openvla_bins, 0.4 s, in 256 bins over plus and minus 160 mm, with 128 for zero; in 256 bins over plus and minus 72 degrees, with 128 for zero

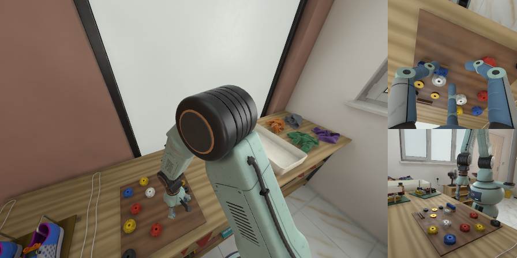R -84 374 627, 1 82 58, -96 17 -22, 57, tips 0 -36 146, 31 19 146, -32 18 146. Base. Camera 780, 0 -81 -58

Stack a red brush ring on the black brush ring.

70 166 105 128 128 128 103 128 128 128 128 128 128 128 128 128 128 128 128
